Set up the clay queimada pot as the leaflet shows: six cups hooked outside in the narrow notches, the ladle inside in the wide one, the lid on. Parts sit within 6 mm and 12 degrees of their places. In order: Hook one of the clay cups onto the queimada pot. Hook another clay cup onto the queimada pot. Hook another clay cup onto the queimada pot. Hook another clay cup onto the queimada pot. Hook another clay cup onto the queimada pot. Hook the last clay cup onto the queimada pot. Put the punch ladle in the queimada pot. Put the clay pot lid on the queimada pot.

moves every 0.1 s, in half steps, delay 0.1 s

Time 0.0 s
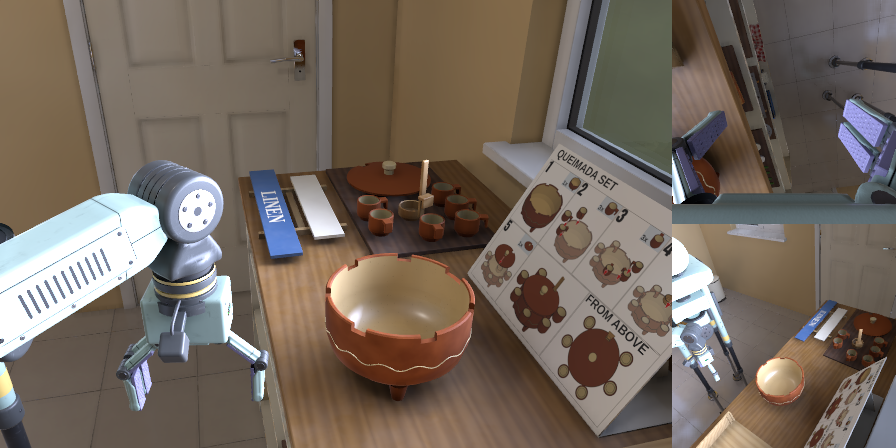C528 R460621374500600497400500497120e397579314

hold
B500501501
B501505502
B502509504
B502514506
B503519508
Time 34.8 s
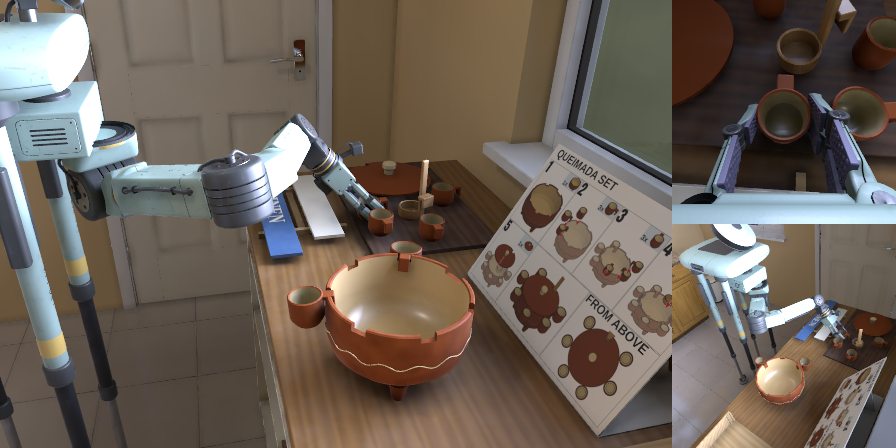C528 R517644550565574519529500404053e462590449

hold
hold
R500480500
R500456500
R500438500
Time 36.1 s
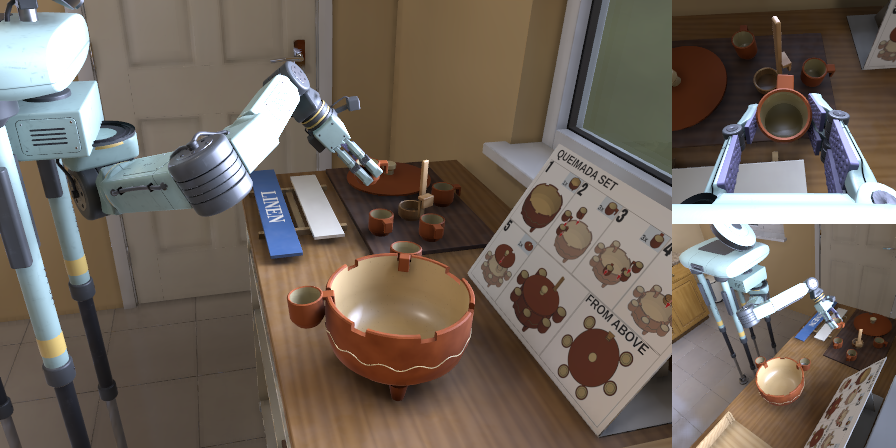C528 R514616533567574507510500400052e450580440

R481500396498536501500
R480502394498536501500
R481502396499536498500
R480500394499536498500
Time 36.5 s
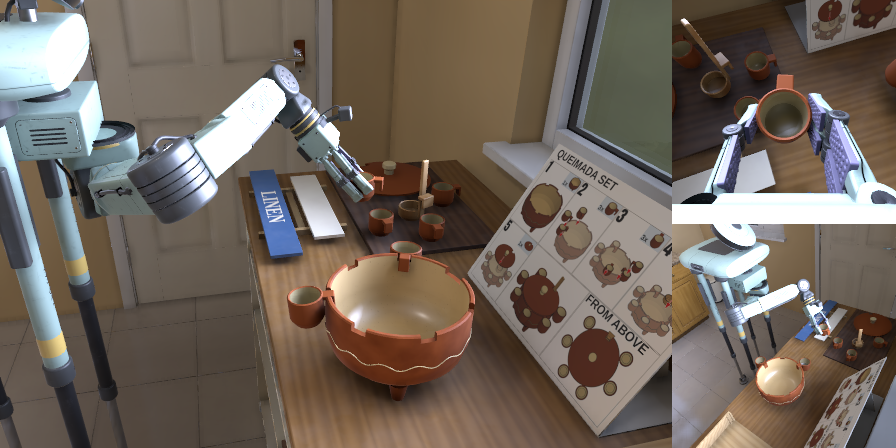C528 R509616510567574489484500401052e438580431

R480500394498536501500
R480502399498536501500
R480502394500536500500
R479500397500536500500
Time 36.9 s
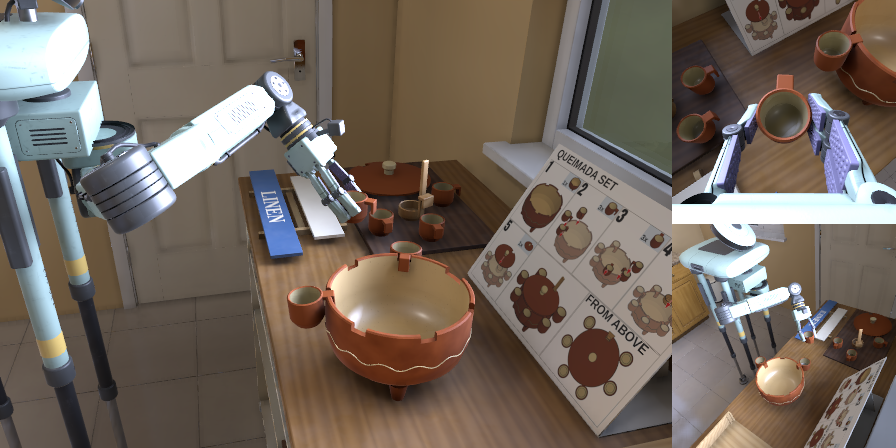C528 R505616487562573472458500409052e425580423

R480500399498536501500
R480500399498534501500
R481500405500532500500e445488487
R485500428500526500500e458484494
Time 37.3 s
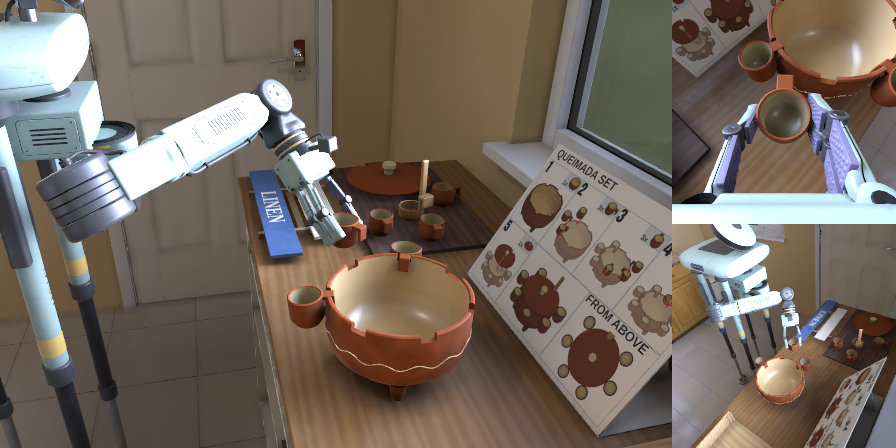C528 R500616465552574457436500423052e413579419

R489500451498518501500
R495500475
hold
R500498500499500498500
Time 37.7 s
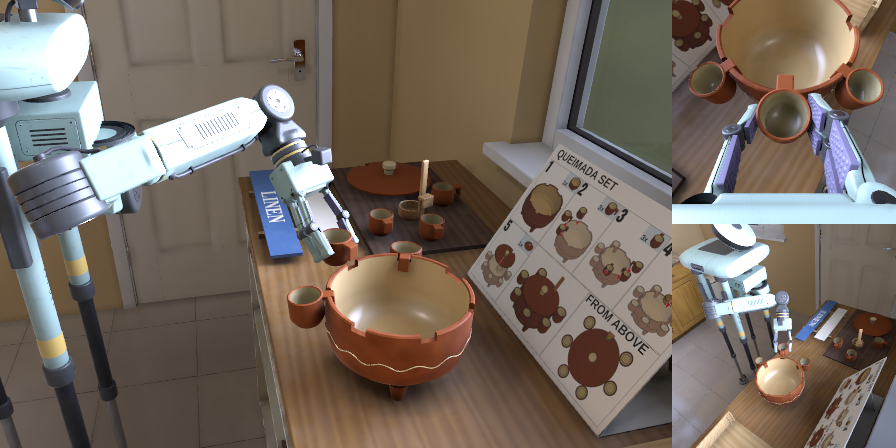C528 R498616456547574451428500430052e410578419

hold
R501500502
R502506499
R503510498
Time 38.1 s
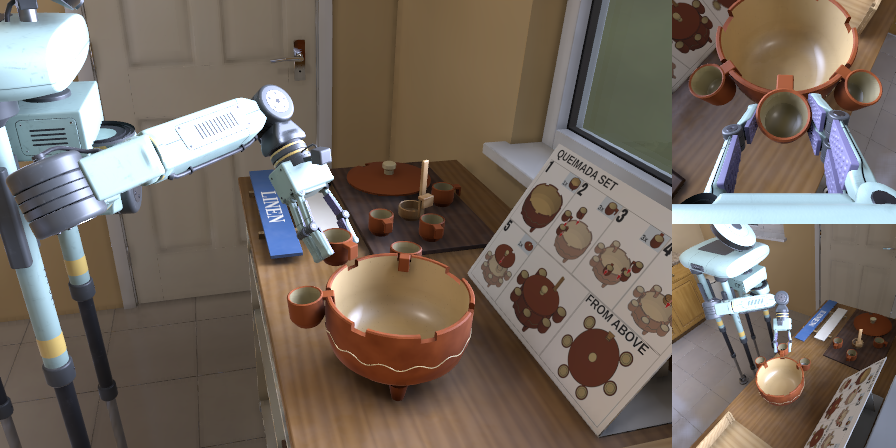C528 R499616456547573451428500430052e410578419

R503510496
R503510498
R502510499
R502510499
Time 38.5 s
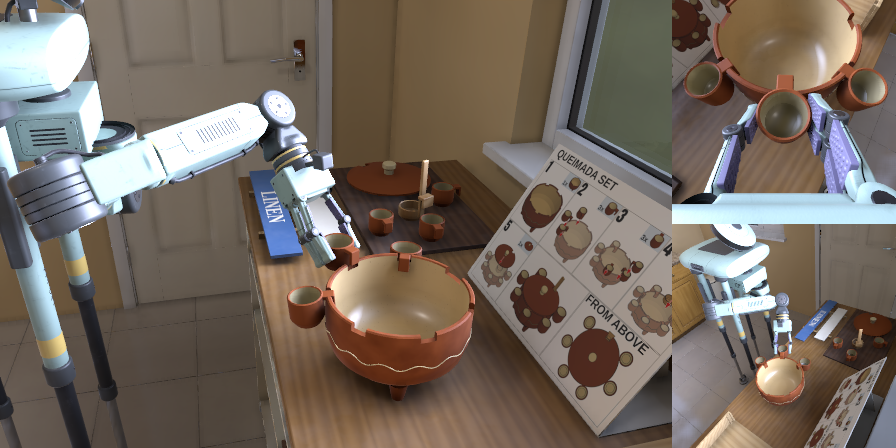C528 R499618455547573451428500430052e410580418

R501510497
R499510498
R500510500
R500510500
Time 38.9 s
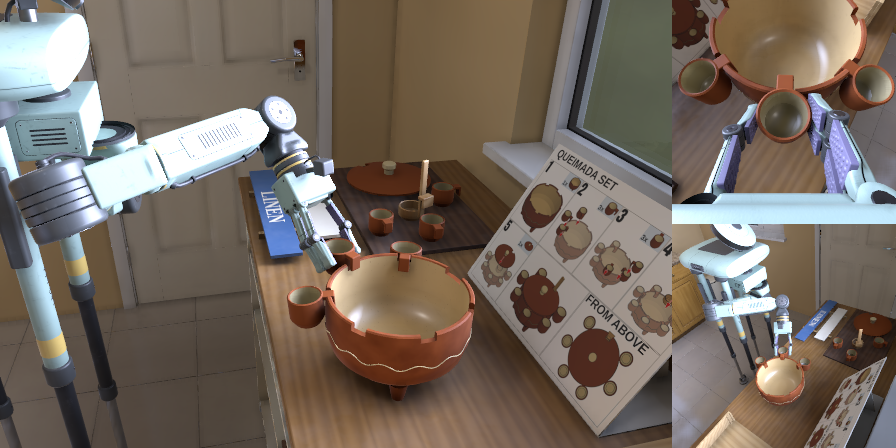C528 R499620455547573451428500430052e410581418

R500512500
R500512500
R500510500
R500510500
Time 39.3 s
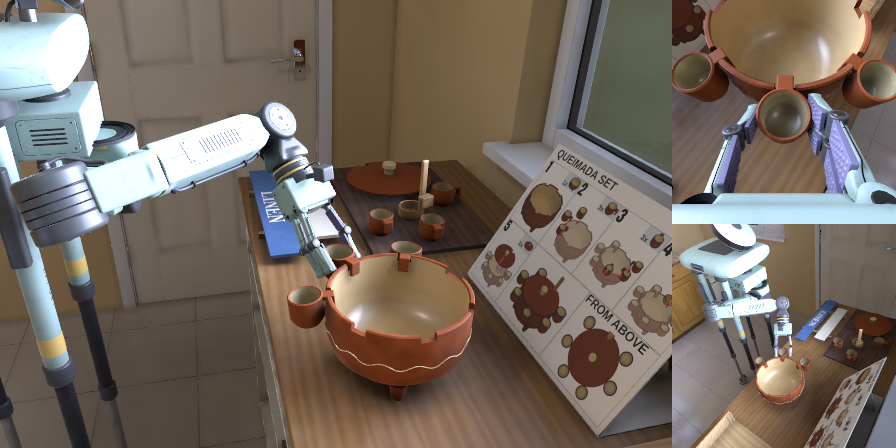C528 R499623455547573451428500430052e410582418

R500510500
hold
hold
hold
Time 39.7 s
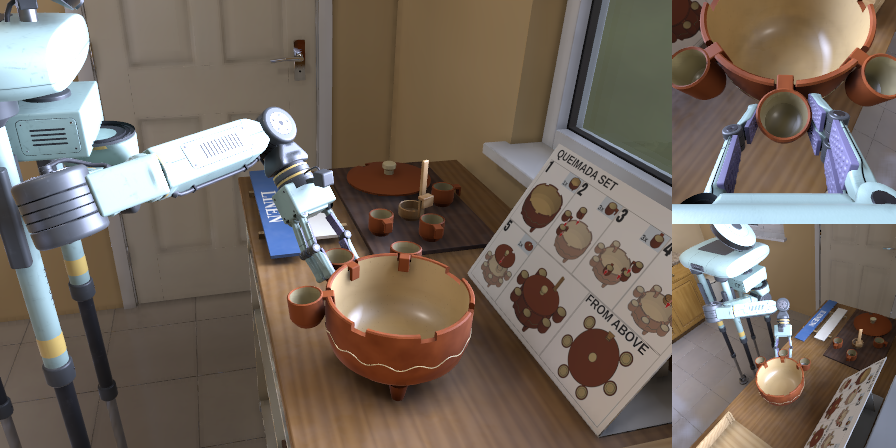C528 R499625455547573451428500430052e410582417

R500500500500500500510
R500500500500500500509
hold
hold
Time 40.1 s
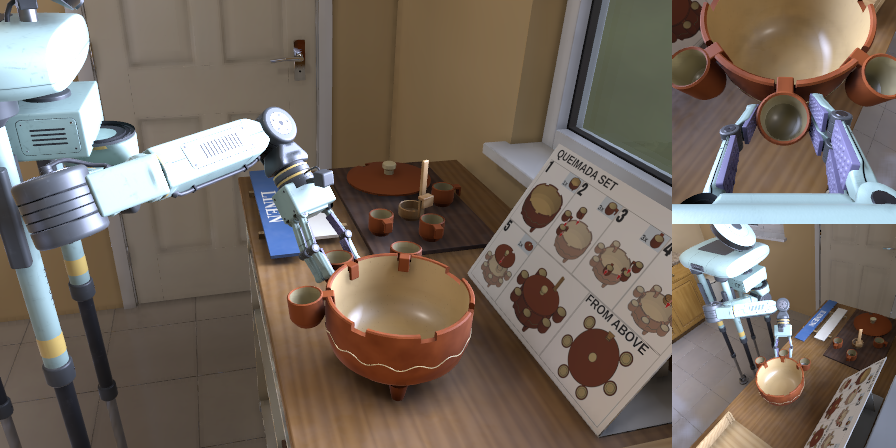C528 R499625455547573451428500430062e410582417

hold
hold
R496480505
R492458511
R493444520
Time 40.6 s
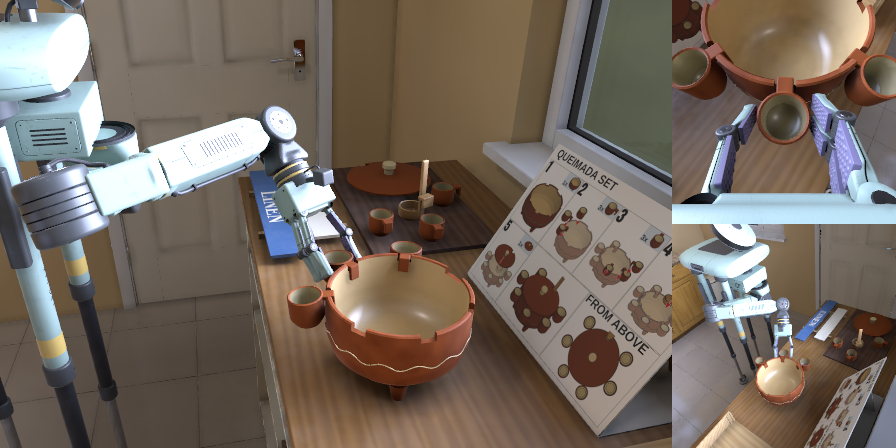C528 R499622456547573451428500430062e410580418

R500440530500498500508
R518446552500494500500
R534452573500488500500e568482531
R545456585499486498500e587496536
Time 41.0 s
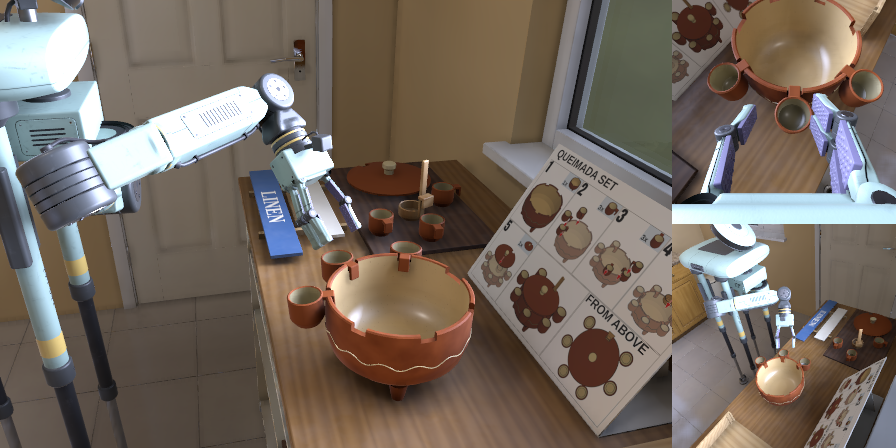C528 R501609465549573453431500428069e418574423

R549462587499486498500e586490543
R548466590497486499500e577478551
R549470592499484498500
R550474593499484498500
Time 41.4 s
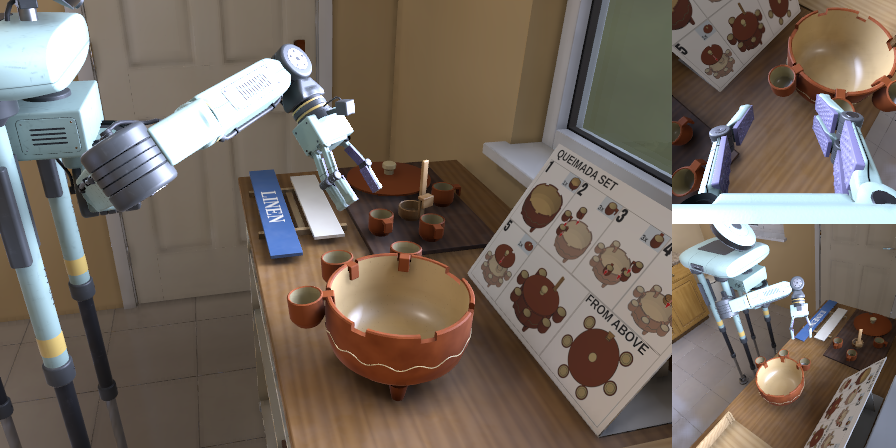C528 R511601484554573458439499421070e436571434

R549478592499486498500
R550482593501484497500
R551484595500484496500
R549490592498486497500e561508564
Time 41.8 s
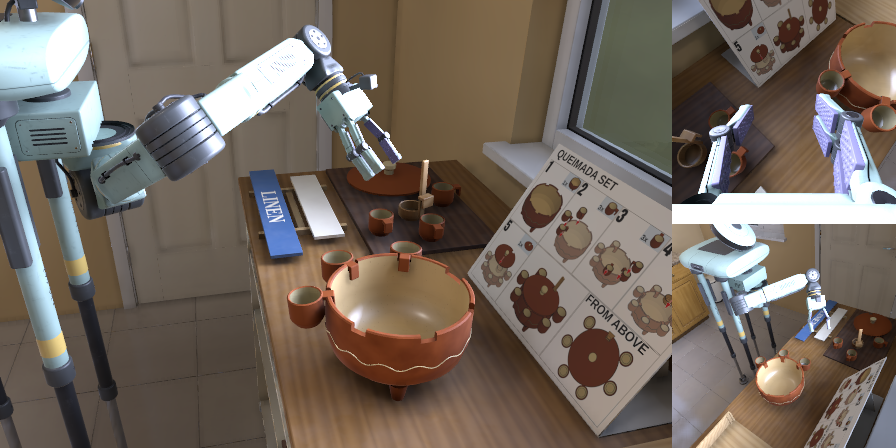C528 R522596505559572464448500415070e449566448

R551494595499484498500e569526567
R552498597501484497500e560522570
R551500595501484497500
R550498593501484497500
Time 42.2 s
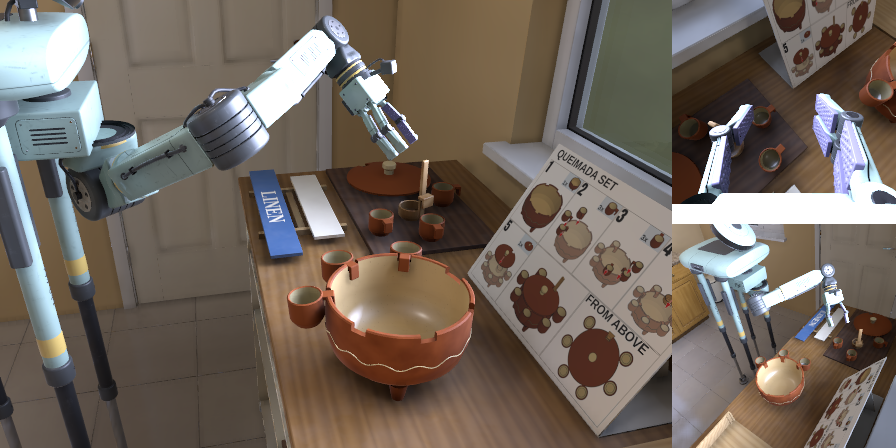C528 R533595526563571470458500409070e462570464

R550500593501486497500
R553500594500486496500
R553500594500484496500
R551502595500484496500e535536579
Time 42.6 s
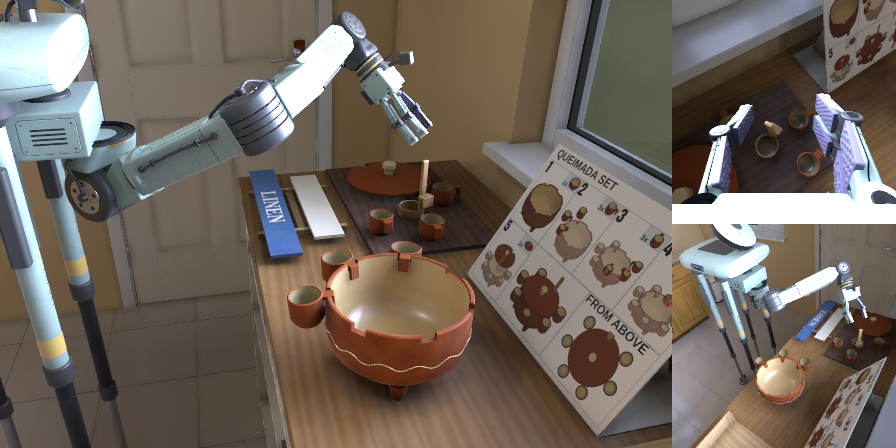C528 R544595547567570476467500406070e469571482

R549510592501484497500e534542577
R547534584501484497500e525534569
R541556573500486496500e518536552
R526582547
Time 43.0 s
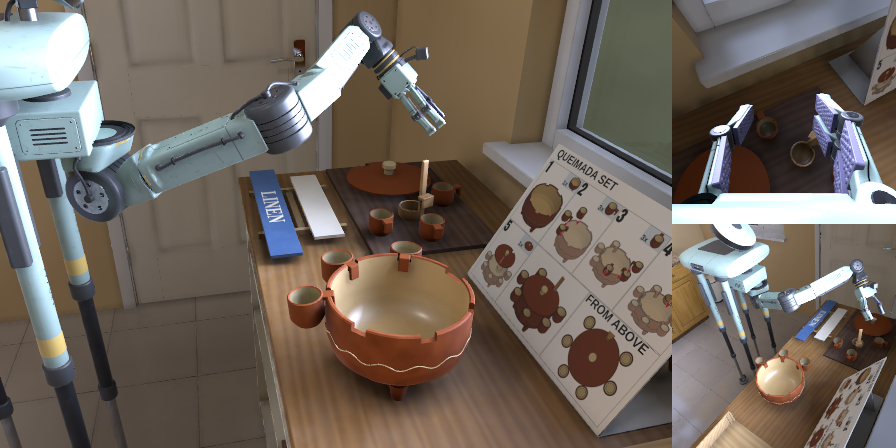C528 R554600566570570484478500403070e475579498

R516600525
R507604508
R501600502
R499576498
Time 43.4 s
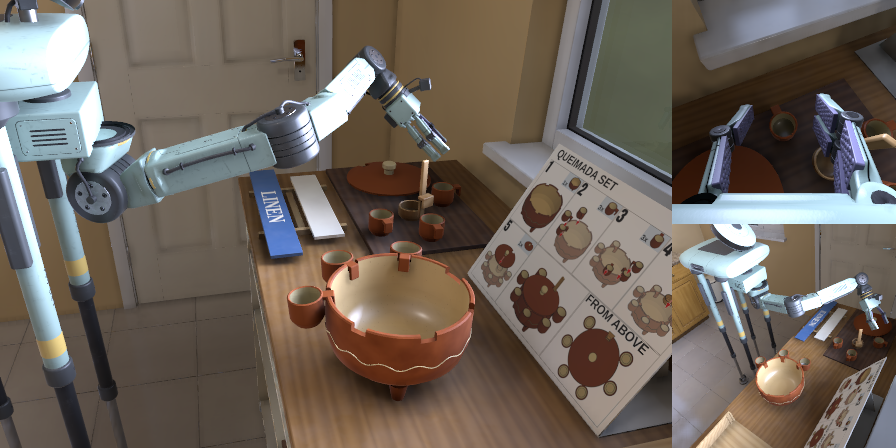C528 R557621571571569485480500402070e478590498

R501552497
R501526497
R500510500
hold
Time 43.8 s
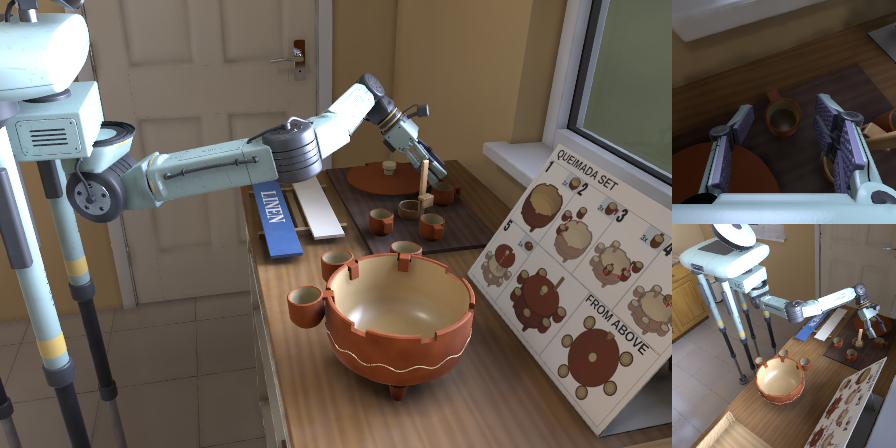C528 R558630571571569485480500402070e479593497

hold
R505514497500496500500
R510530497500492500500
R514542497
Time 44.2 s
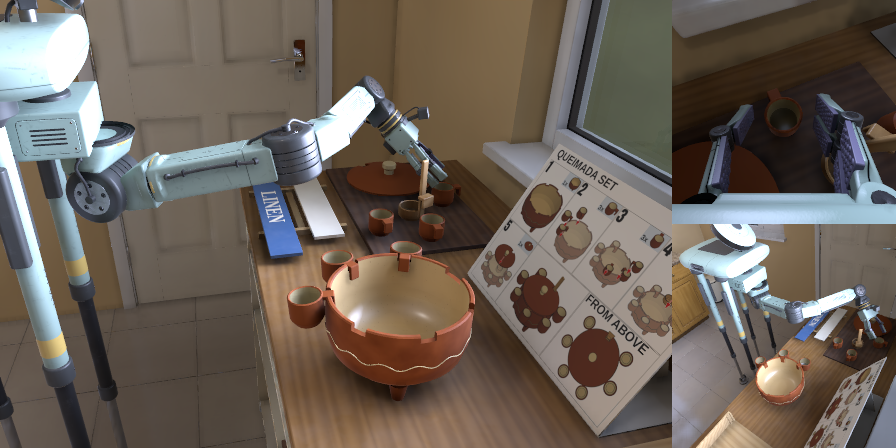C528 R558634571571569487483500402070e479595495

R512542498
R511538499
R511530499
R508524498
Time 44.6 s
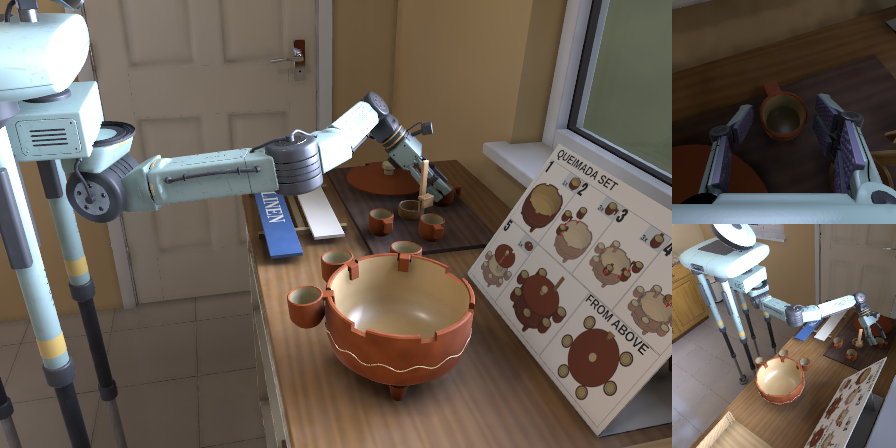C528 R561642570571569488483500401070e480599496

R506520499
hold
hold
R500500500500498500477
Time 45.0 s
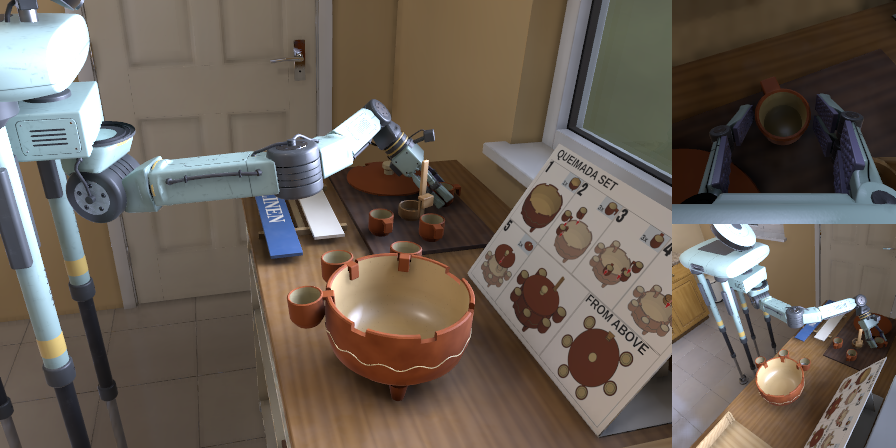C528 R562644570571569488483500401070e480600496

R500500500
hold
hold
hold
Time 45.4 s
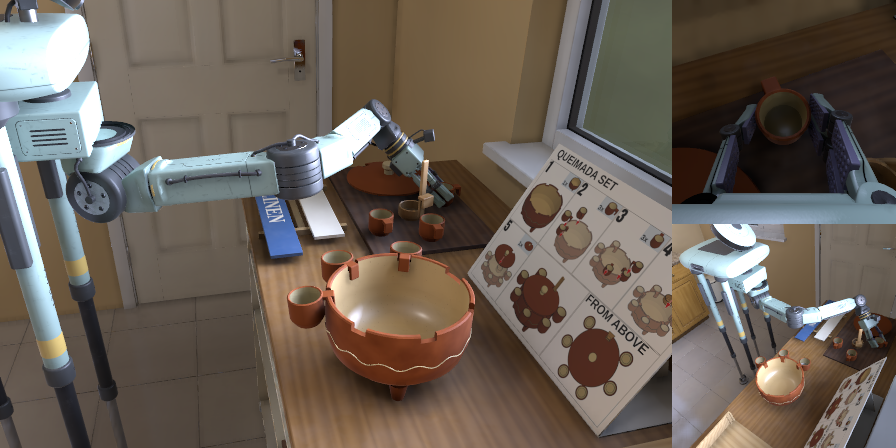C528 R562644570572569488484500401053e480600495

hold
hold
R500500500500500500491
hold
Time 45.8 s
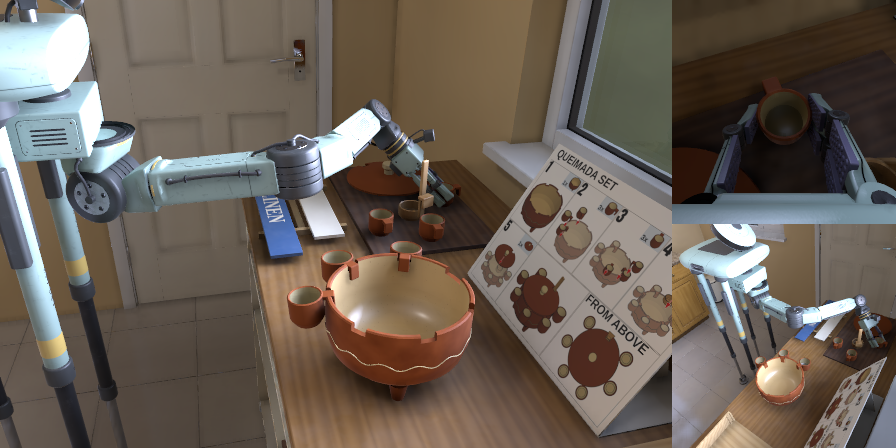C528 R562644570572569488484500401052e480600495

hold
hold
hold
R500478500
R500454500
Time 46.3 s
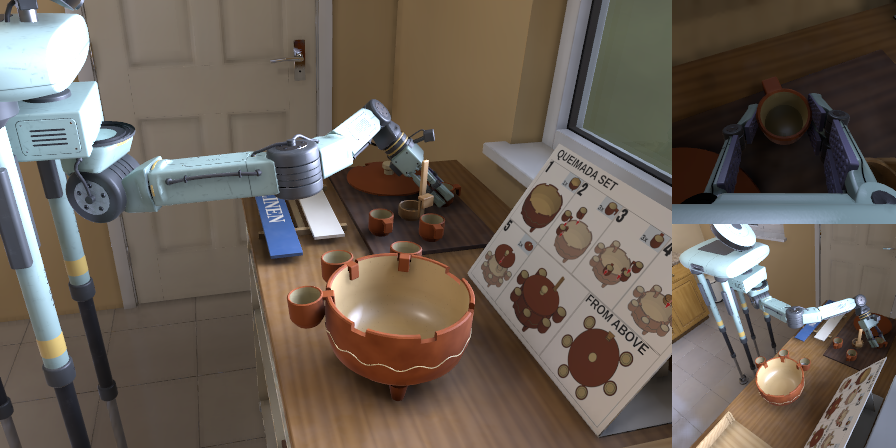C528 R562644570571569488484500401052e480600495

R500432500
R500422500
R500406500
R499398498
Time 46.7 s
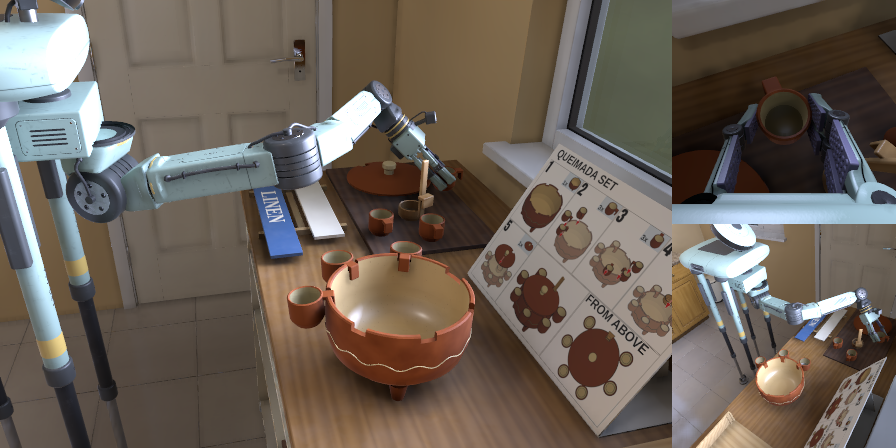C528 R562629570571569488484500401052e478592496

R497392495500502500500
R494398485500500500500
R486412459500496500500
R479428434500492500500
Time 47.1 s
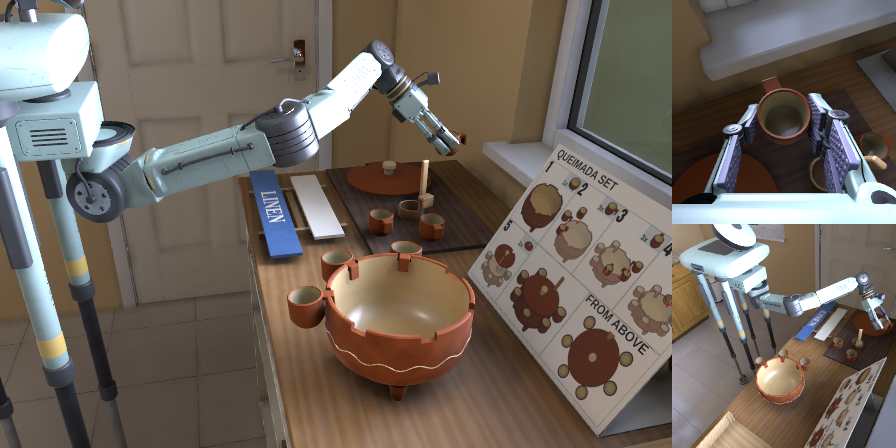C528 R561606568571569489484500401052e475581495

R472456413500490500500
R468482401500488500500
R466496398500488500500
R465500396501488502500
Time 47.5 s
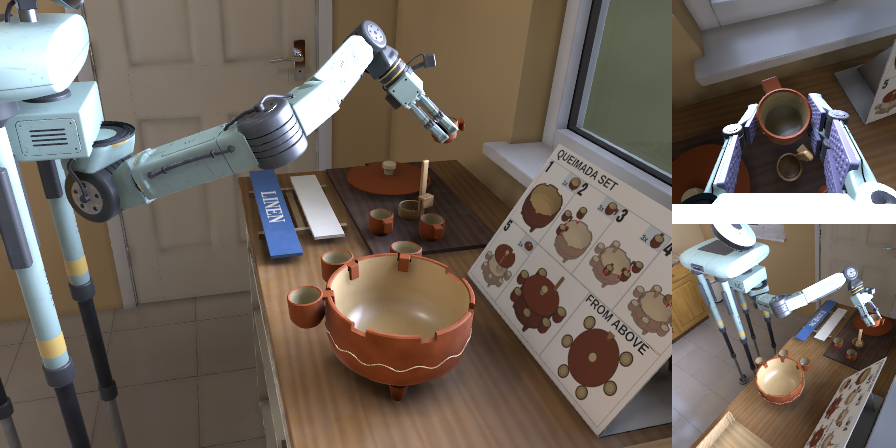C528 R554598548573568495493500400052e469579471

R463502397499488503500
R465504396498488501500
R466504398500488500500
R466502398501488502500e440536405
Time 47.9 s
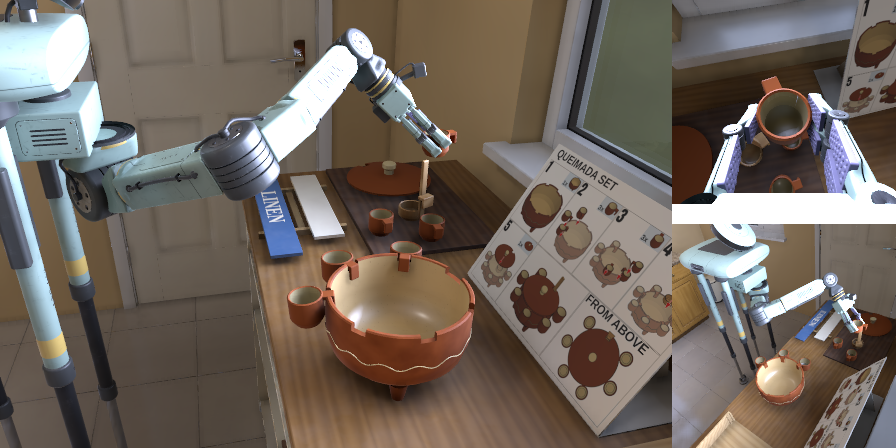C528 R546598526573568501502500400052e457583447

R464502399499488503500e439540415
R465502396498488501500e432540419
R465502396500488500500e425540423
R465502396501488502500
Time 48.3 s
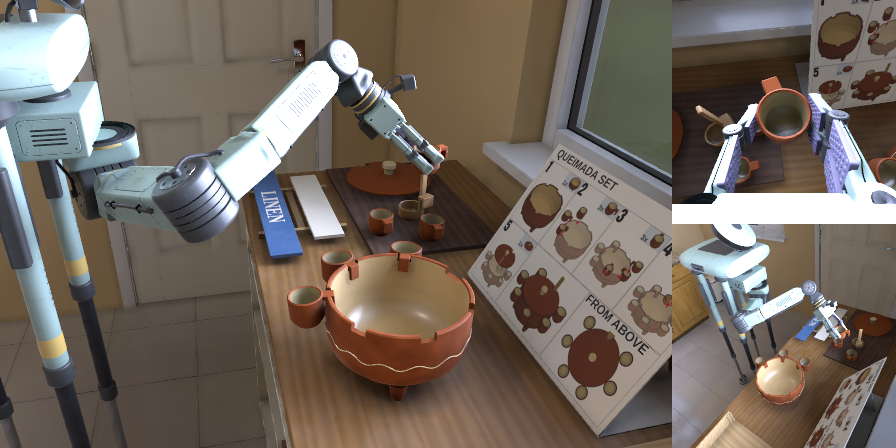C528 R539598504572568508511499401052e443591430

R465502396501486502500
R464502399500488500500
R463500397500488500500
R464500399500488500500
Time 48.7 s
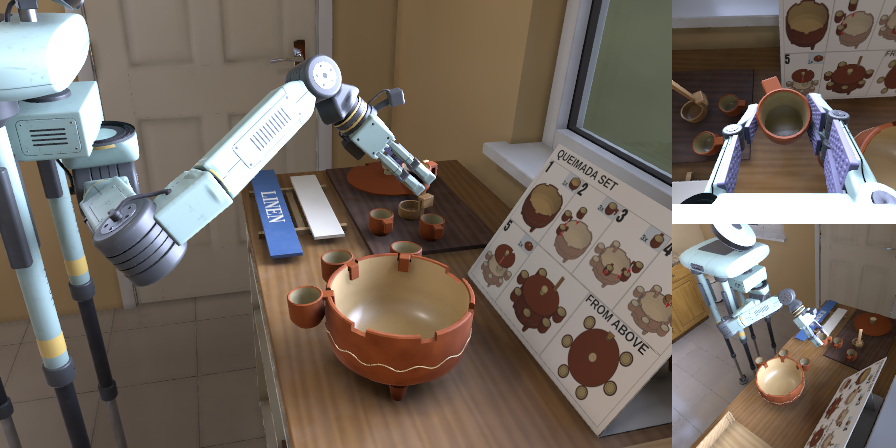C528 R531598482571568515520500402052e426601418

R465500396501488502500
R466500398501488502500
R467500399500488500500
R465502400498488501500
